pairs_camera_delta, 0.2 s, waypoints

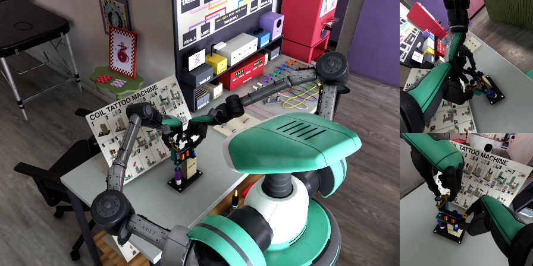R -27 37 1332, -30 89 35, -77 -44 47, 3, tips 15 35 124, 16 60 125, 6 45 63, -10 43 56, -22 42 51. L -93 34 1273, 4 75 67, -71 49 -51, 11, tips 15 -28 124, 15 -65 125, 7 -43 74, -10 -40 66, -21 -39 59. Base. Camera 1950, 0 -76 -65

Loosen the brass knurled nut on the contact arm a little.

R: position x=+0 y=+0 z=-1 grip=-3 thumb thumb_x=+2 thumb_y=+18 thumb_z=-7 index index_x=+3 index_y=-20 index_z=-8 middle middle_x=+0 middle_y=+0 middle_z=+0 ring ring_x=+0 ring_y=+0 ring_z=+0 little little_x=+0 little_y=+0 little_z=+0 | L: position x=+1 y=+1 z=+0 rotation rx=+0.0 ry=+0.8 rz=+0.6 thumb thumb_x=+1 thumb_y=+0 thumb_z=+0 index index_x=+0 index_y=+0 index_z=+0 middle middle_x=+0 middle_y=+0 middle_z=+0 ring ring_x=+0 ring_y=+0 ring_z=+0 little little_x=+0 little_y=+0 little_z=+0 | base forward=+0 left=+0 turn_left=+0.0
